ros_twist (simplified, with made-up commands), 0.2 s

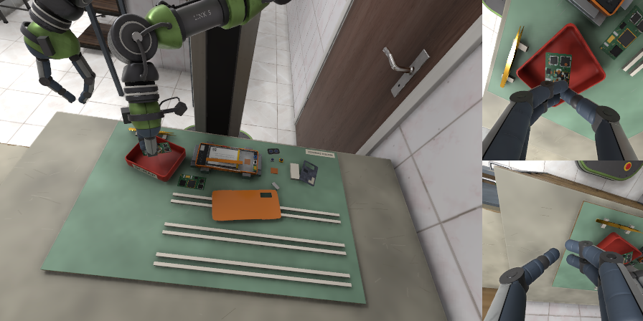R 384 -302 980, 25 8 -97, -32 95 0, 8, tips 0 -13 145, 12 12 147, -12 12 147. L 467 -123 920, 0 -12 -99, 90 44 -5, 0, tips 0 5 144, 12 -2 144, -12 -10 148. Base. Camera 797 59 1388, -57 7 -82, -6 99 13

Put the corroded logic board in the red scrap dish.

right_twist: {linear: {x: 0.000, y: 0.000, z: 0.000}, angular: {x: 0.00, y: 0.00, z: 0.00}}
right_gripper: {position: 0.008}
right_thumb: {thumb_x: 0.000, thumb_y: 0.000, thumb_z: 0.000}
right_index: {index_x: 0.000, index_y: 0.000, index_z: 0.000}
right_middle: {middle_x: 0.000, middle_y: 0.000, middle_z: 0.000}
left_twist: {linear: {x: -0.002, y: 0.003, z: -0.090}, angular: {x: -0.07, y: 0.01, z: 0.00}}
left_gripper: {position: 0.000}
left_thumb: {thumb_x: 0.000, thumb_y: 0.014, thumb_z: 0.008}
left_index: {index_x: 0.000, index_y: -0.008, index_z: -0.002}
left_middle: {middle_x: 0.000, middle_y: 0.000, middle_z: 0.000}
cmd_vel: {linear: {x: 0.000, y: 0.000}, angular: {z: 0.00}}
